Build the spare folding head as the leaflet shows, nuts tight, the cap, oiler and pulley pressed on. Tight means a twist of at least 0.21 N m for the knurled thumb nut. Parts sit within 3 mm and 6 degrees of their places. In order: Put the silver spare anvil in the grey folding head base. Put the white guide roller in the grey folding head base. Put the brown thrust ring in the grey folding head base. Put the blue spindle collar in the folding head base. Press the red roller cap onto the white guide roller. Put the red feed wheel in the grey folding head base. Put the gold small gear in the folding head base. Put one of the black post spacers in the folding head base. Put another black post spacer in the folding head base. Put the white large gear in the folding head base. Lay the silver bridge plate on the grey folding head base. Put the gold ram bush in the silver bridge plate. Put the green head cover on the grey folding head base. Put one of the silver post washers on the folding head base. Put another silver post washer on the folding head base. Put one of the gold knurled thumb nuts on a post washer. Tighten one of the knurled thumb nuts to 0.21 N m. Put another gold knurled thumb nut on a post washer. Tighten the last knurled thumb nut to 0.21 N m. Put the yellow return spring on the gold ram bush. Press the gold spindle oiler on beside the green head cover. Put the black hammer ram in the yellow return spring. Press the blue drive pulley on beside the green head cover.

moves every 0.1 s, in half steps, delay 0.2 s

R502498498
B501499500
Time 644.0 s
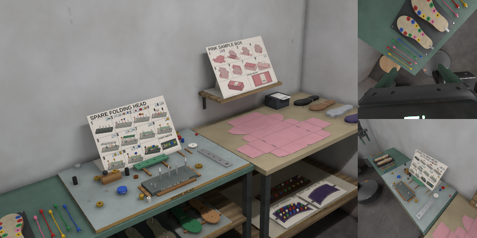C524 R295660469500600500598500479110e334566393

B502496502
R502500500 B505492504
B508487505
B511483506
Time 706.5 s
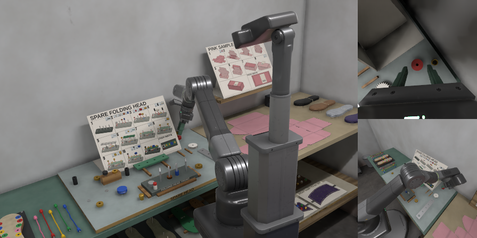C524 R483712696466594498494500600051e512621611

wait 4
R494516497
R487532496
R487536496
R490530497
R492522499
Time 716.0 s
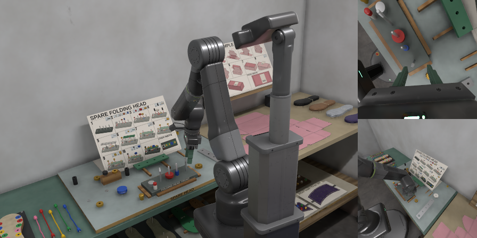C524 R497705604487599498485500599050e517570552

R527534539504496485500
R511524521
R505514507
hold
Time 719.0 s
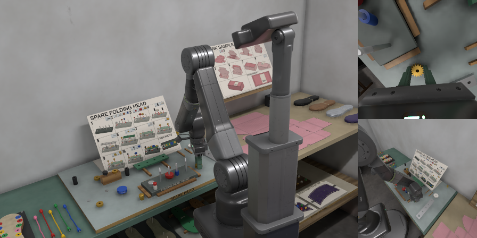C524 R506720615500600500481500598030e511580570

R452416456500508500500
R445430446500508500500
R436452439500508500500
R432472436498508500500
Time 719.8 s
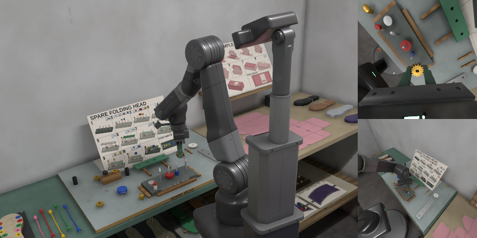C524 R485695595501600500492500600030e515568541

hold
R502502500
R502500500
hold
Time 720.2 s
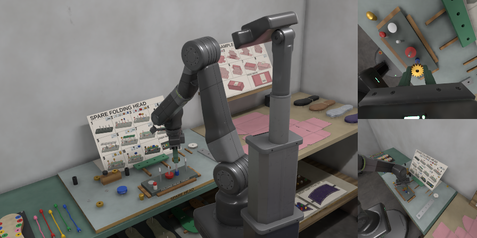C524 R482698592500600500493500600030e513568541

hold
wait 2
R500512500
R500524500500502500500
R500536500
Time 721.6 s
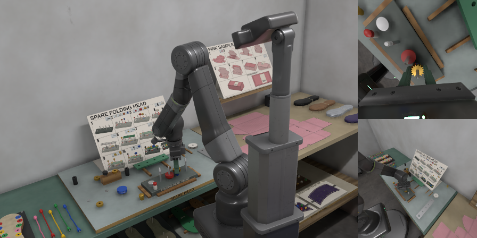C524 R482711592500600500494500600030e504573550

R502500500500500500508
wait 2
R500496500
R498472500
R492446497
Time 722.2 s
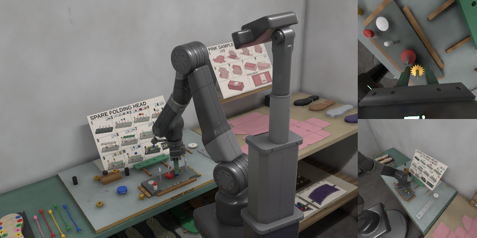C524 R482711592500600500494500600038e504573550

R467436494
R439438494500502500496
R415454497
R405470498498502500500
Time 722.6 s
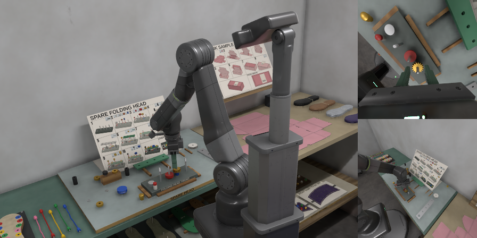C524 R478702592500600500494500600038e508570544

R399484498498504500500
R399492498500504502500
R399496500500504502500
R399500500
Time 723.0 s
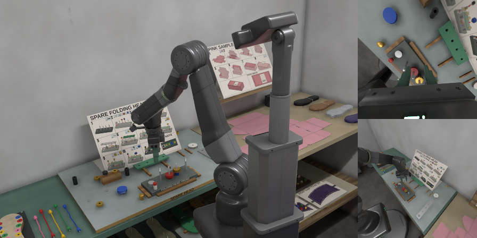C524 R457694591501600500496500600034e502572542

R399502500500502502500
R400504502500504502500
R400506502
R400508502500504500500
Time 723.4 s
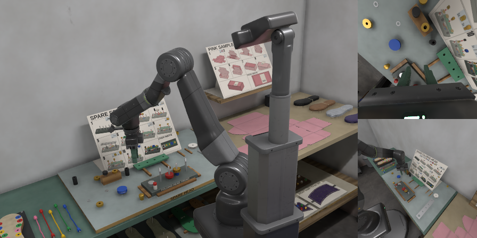C524 R434694591500600500499500600034e489578544

R400508502
R402508502500502502500
R402510502500504502500
R402510504
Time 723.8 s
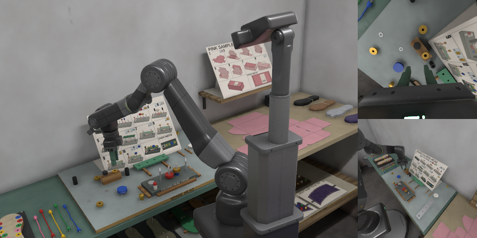C524 R411696592501600500502500600034e475588546

R400512502500502502500
R402512502500502502500
R404514502500504502500
R407518501
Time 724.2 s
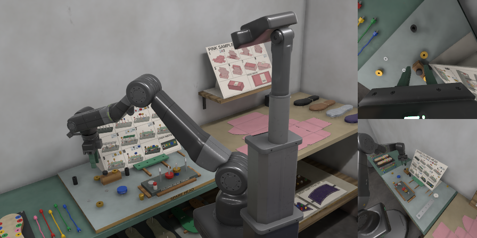C524 R389699592501600500504500600034e460601548

R426522501500502502500
R448524500
R472520500
R490514499
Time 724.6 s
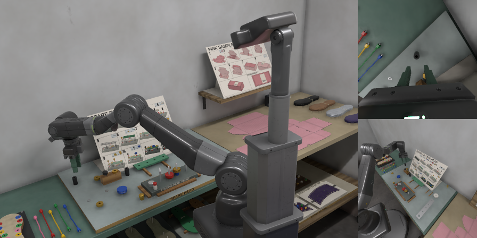C524 R368704593501600500506500600034e447621549

R500506500
hold
hold
hold
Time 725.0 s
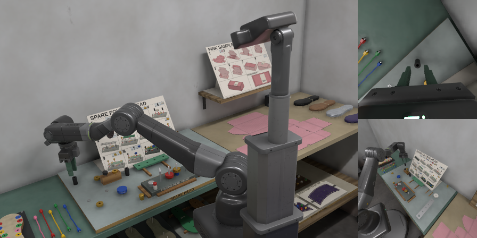C524 R364707593500600500506500600034e444627549

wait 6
R504496500
hold
hold
R502498498
R502500498
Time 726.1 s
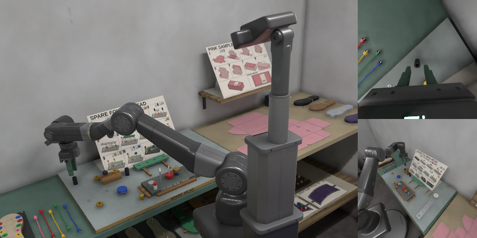C524 R364707593500600500506500600034e444626549

R504516498
R504534500
R502542500
R502540500
R502526498
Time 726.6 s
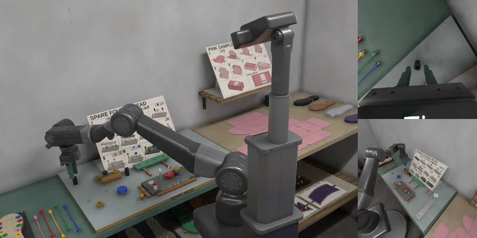C524 R365712593500600500506500600034e443628550

R504512498
R504504500
R502500500
hold
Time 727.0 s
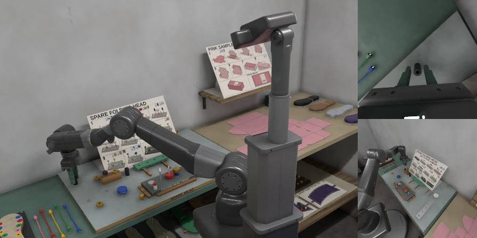C524 R365718593500600500506500600034e442630550

R502498498500502500466
hold
hold
hold
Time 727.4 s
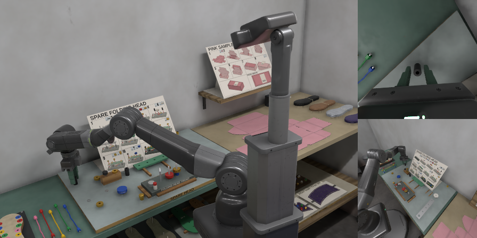C524 R365718593500600500507500600034e442631550

hold
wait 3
R514476498
R532454494
R559444489
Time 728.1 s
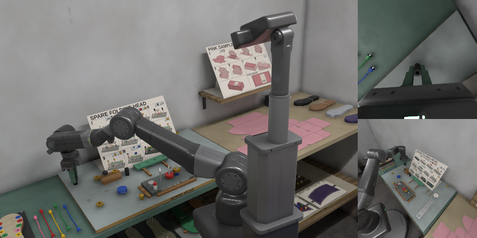C524 R365718593500600500507500600017e442631550

R583452484
R593456484
R597462486
R599466486500502498500
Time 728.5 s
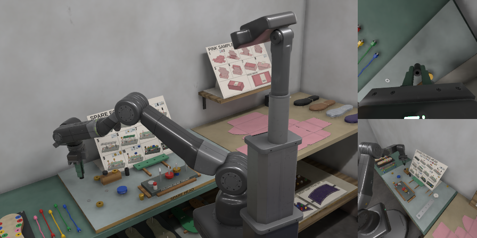C524 R376708591499600500507500600017e451613548

R599466488
R597466488
R597468488500502500500
R599470488
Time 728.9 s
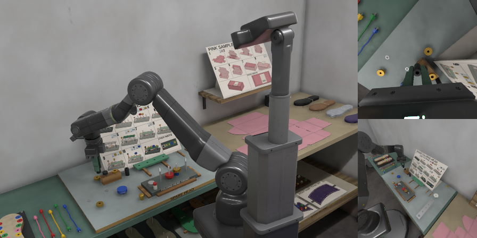C524 R398701588500600500508500600017e466595545

R601470487
R599472488500502498500
R599472490
R599476490
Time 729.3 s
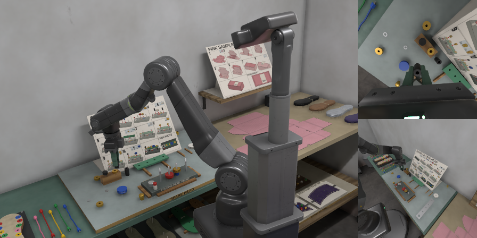C524 R419694586499600500509500600017e482582542

R601478487500502500500
R603484487
R601490485
R589500487
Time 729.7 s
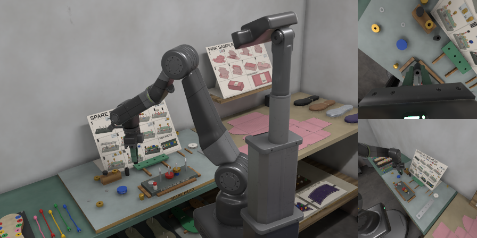C524 R441689583500600500510500599017e498572538

R573508489
R550514494
R526516497
R510512499
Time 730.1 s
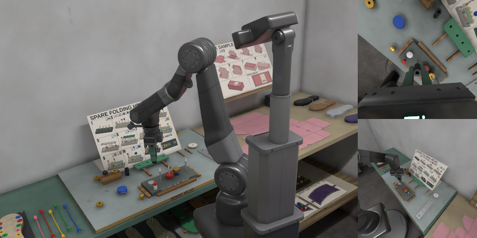C524 R461689581499600500510500599017e510568534

R502506500
hold
R502500498
hold
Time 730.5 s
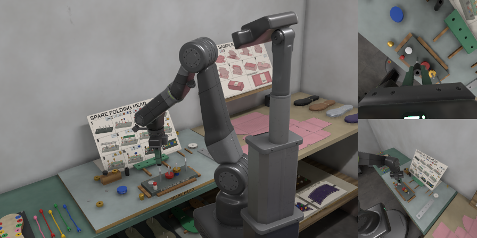C524 R464692580500600500510500599017e511568534

hold
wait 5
R500500502
hold
hold
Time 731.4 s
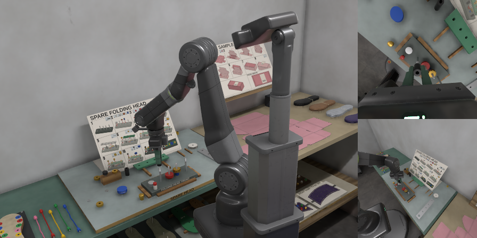C524 R464692580500600500510500599017e511568534

hold
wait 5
R502510498
R502520498
R502520500
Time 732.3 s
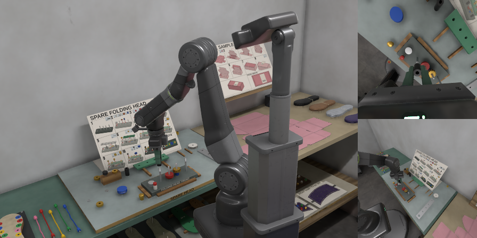C524 R464693580500600500510500599017e510568535

R502516500
R500518500
R502520500
R502518500
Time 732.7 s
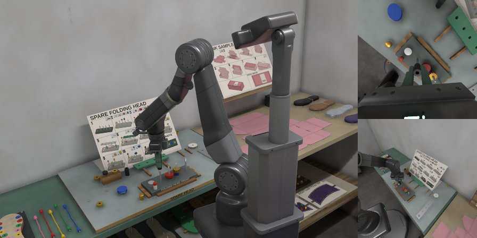C524 R464697580500600500510500599017e508569536

R502512500
hold
hold
hold
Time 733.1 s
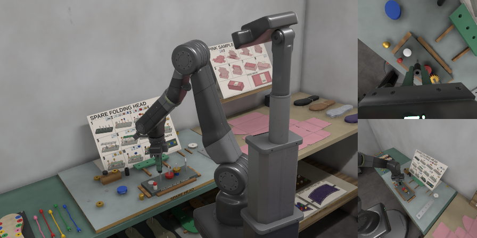C524 R464700580500600500510500599017e505570538

R502520500
R502542500
R502550500
R502546500
R502532500
